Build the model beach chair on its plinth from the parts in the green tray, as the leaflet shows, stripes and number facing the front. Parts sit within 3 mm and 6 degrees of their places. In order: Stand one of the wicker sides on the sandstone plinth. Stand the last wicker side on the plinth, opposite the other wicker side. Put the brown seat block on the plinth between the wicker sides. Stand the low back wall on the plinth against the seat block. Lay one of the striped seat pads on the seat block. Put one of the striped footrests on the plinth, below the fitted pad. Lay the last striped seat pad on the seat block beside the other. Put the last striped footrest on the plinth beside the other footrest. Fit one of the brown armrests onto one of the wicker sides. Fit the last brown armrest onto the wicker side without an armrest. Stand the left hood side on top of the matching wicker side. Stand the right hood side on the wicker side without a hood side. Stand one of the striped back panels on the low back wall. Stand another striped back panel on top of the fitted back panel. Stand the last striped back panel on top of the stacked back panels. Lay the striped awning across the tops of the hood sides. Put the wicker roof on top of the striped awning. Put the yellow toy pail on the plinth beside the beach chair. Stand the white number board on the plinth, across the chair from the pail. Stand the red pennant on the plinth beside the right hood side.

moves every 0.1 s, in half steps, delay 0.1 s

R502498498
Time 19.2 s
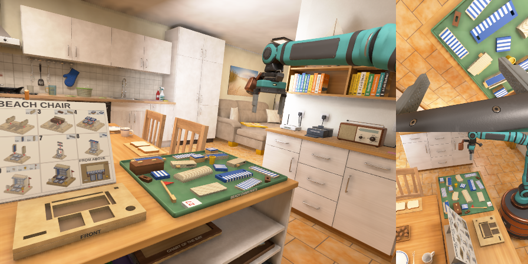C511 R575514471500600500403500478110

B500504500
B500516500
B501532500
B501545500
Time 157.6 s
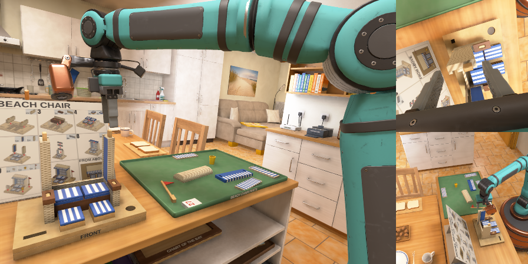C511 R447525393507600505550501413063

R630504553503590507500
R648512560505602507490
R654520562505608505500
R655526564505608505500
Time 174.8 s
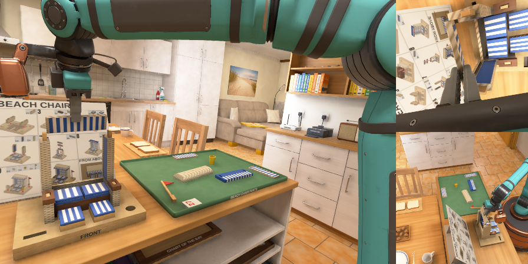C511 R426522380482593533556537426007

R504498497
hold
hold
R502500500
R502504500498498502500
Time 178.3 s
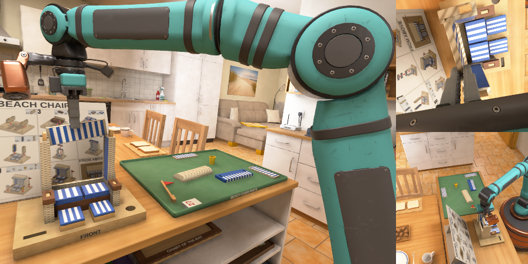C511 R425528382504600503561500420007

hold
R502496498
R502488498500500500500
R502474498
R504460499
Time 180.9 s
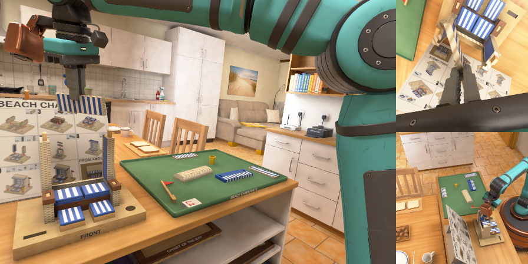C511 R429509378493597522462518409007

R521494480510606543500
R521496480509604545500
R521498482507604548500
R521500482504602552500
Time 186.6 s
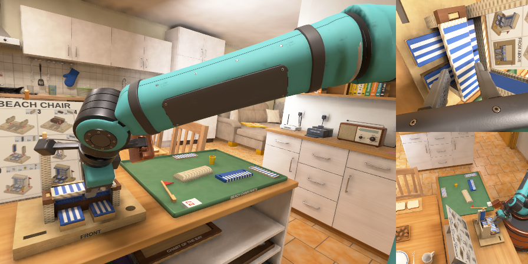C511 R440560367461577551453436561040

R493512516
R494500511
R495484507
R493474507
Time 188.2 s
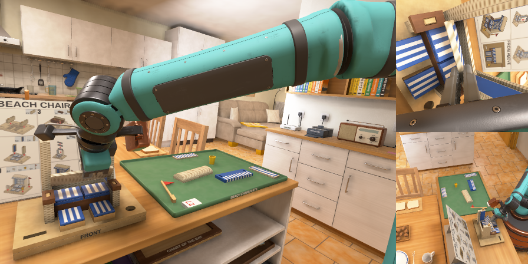C511 R437551372461577550453436561007

R502368498
R504348499
R504344499
R502352500502498500500
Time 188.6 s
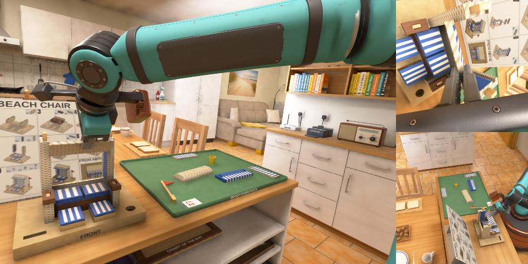C511 R437529372461577550453436561007

R500372500505492495500
R498394500508480488500
R496418503516462475500
R495438505520450466500
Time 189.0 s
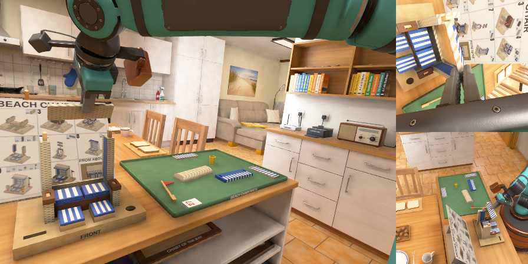C511 R437511372461577550444437553007

R496460503517458470500
R498478502511474482500
hold
hold
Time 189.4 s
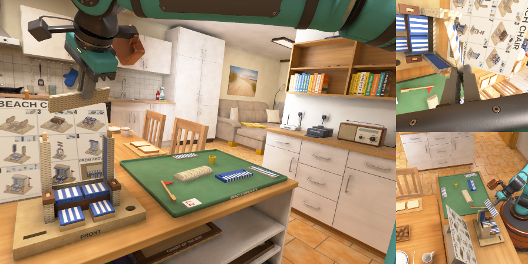C511 R436506373462579548427443537007

hold
hold
R498492500511472482500
R493486505522444463500
R489486508529420448500
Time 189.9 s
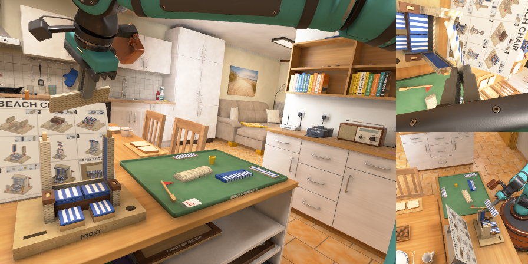C511 R436506373463579548422445530007

R488490510530410443500
R488496510530408443500
R490500510530406443500
R490504510530404445500
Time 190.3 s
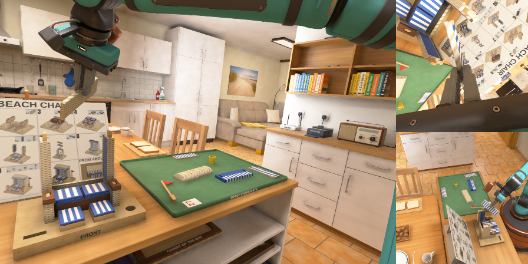C511 R433505375466583544406472479007

R489506508528402446500
R487510508527402448500
R488512510527402448500
R490516510525400450500
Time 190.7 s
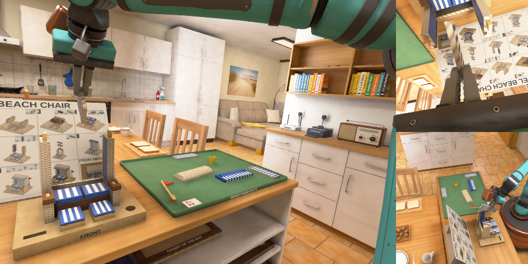C511 R431506376469586540428506430007

R490518510525398450500
R490522510523398451500
R487524508522398453500
R490526510520400455500
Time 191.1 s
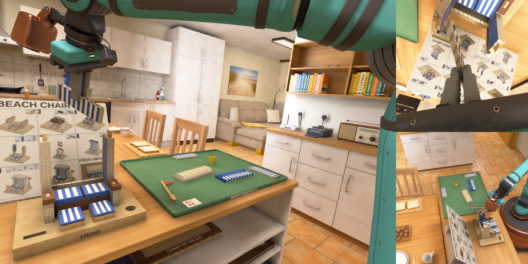C511 R429510378472589535482531407007

R489530508518406458500
R491530508516416464500
R493530505513430471500
R497534505508448480500
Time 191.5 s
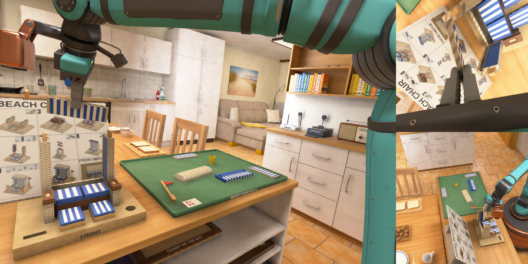C511 R427515380476592531537539415007

R498538502506466487500
R500538500
R502532498
R502520498
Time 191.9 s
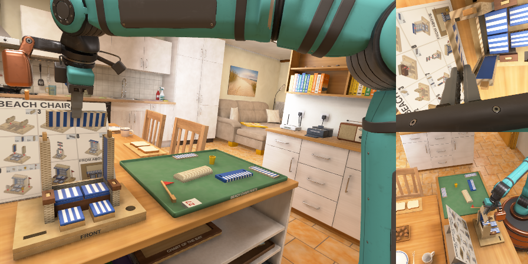C511 R426521381477593530555538426007

R504510499500498500500
hold
hold
hold
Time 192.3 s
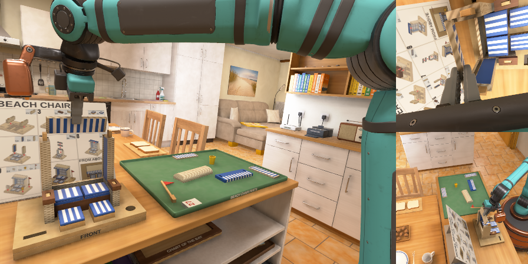C511 R426524381477593529556537426007

R502496498
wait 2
R502500498
R504504497
R504508499
R504508499
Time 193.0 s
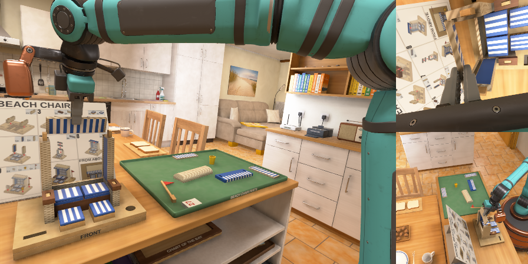C511 R426524381477593529556537426007

R502508500
R502506498
R502506498
R504504497
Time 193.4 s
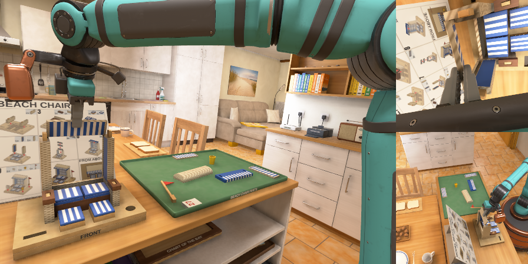C511 R426526381477593529556537426007

R504504499
R504504499
R502506500
R502506498
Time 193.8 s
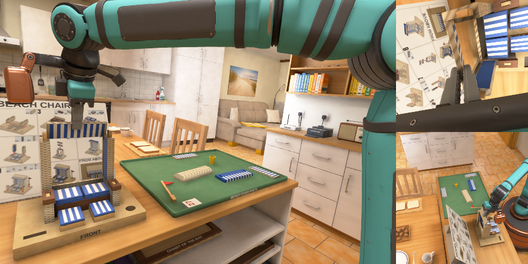C511 R426527381477593529556537426007

R502506498
R502496498500500500500
hold
hold
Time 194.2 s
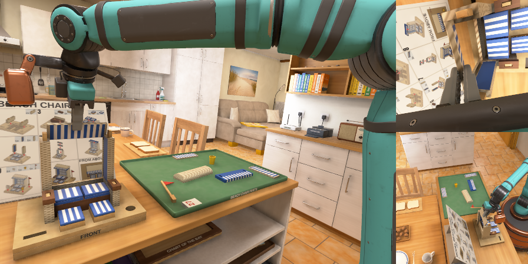C511 R426527381477592530556538427007

hold
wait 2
R505496495500500500500
R505496495498500498500
R503496495488500490500
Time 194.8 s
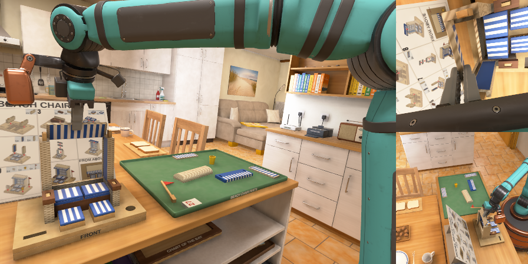C511 R426527380477593530556537426007

R498498502474500482500
R495500507465500474500
R494502509462500471500
R496506509464500472500
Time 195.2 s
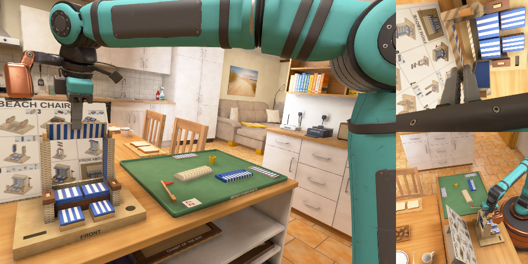C511 R425528381488598515560519422007

R497508507471500477500
R499508506479500484500
R500508502488500490500
R500506502493500495500
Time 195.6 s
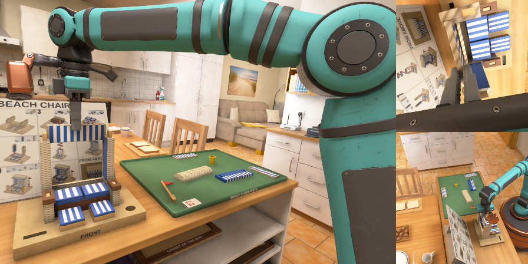C511 R425529382499600501561501421007

R502502500
hold
hold
R502502498
R502508498
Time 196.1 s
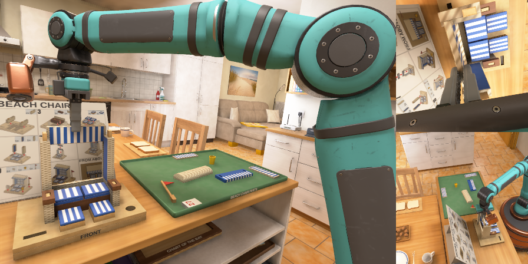C511 R425530383500600500561500421007

R502518498
R504526499
R504534499
R504542499
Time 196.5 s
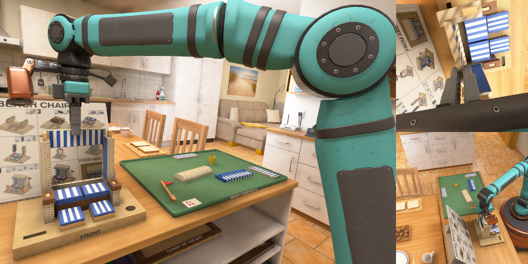C511 R425533383500600500561500421007

R502546498
R502548498
R502550498
R502550500
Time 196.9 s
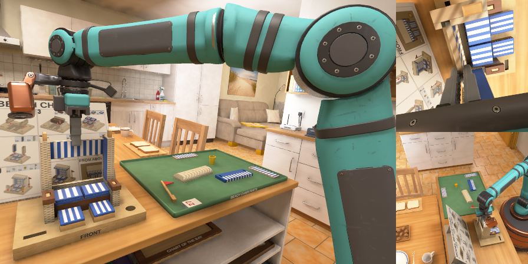C511 R425541383500600500561500421007

R504548499
R502546500
R504542497
R502536498
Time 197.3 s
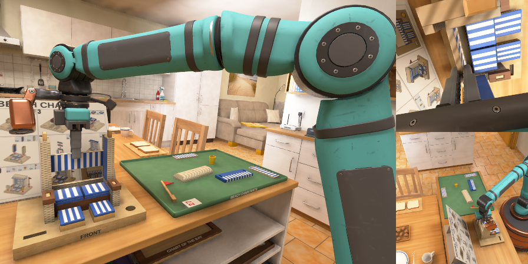C511 R425550383500600500561500421007

R502526498
R502520500
R502514500
R502510500
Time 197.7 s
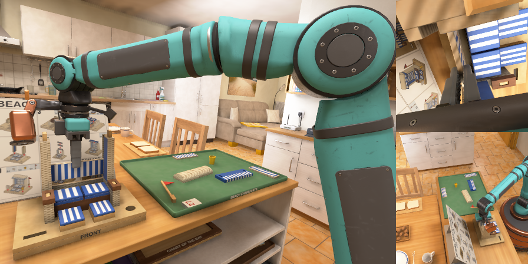C511 R424555383500600500561500421007

R502506498
R504504497
R504504497
hold
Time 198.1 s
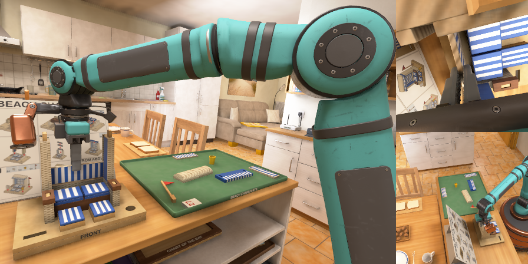C511 R425556383500600500561500421007

R502500500
hold
R502498500
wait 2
R502498498500500500510
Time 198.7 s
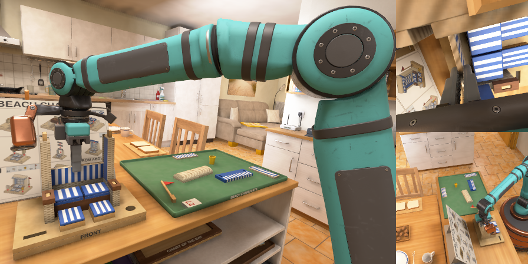C511 R425557383500600500561500421007

R502498498500500500507
hold
hold
R502488500
R502474500
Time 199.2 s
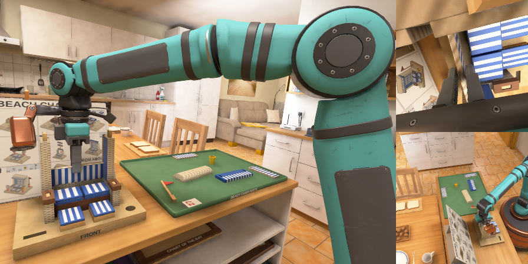C511 R425557383500600500561500421014

R502448500
R504418497
R502396500
R504388499
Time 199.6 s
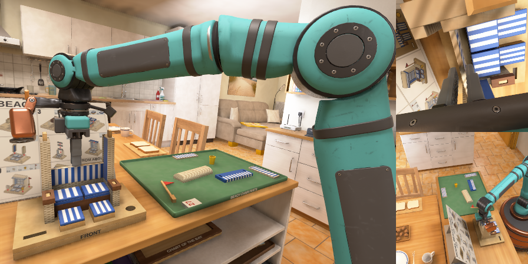C511 R425549383500600500561500421014

R511398516
R526418542
R545440577500500500486
R561462609
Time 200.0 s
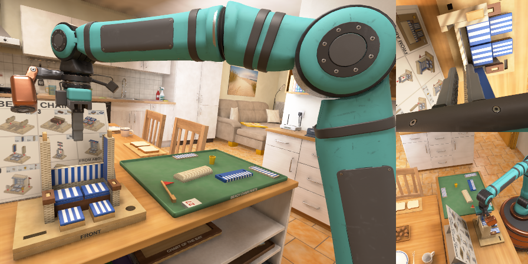C511 R426533386500600500561500421012

R576480632
R580494644
R583504649
R585512651
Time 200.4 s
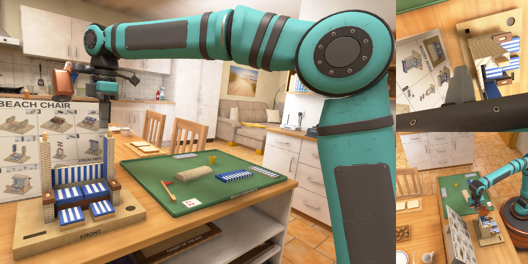C511 R438530407500600499561499421000

R585518651
R585524651
R583528651
R583532651
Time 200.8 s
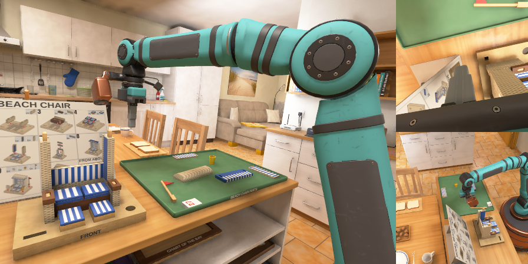C511 R451534432500600499561499421000

R583536649
R583540647
R583544647
R583548647502498500500
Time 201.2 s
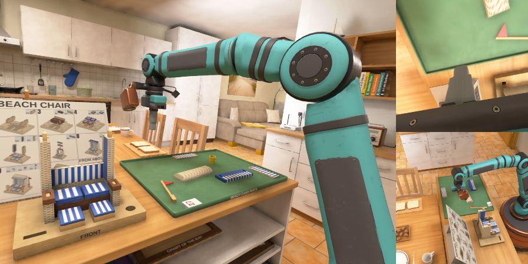C511 R464540456500600499561499421000

R582552645
R580556644
R580562642
R577568640
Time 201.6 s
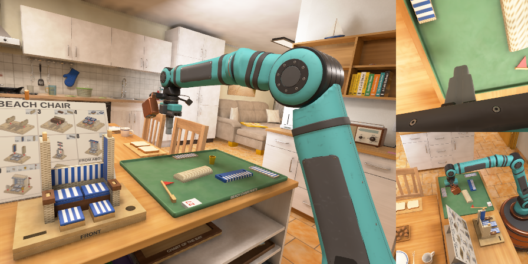C511 R476548479500600499562499421000

R574574633
R567582620
R556584601
R545582577
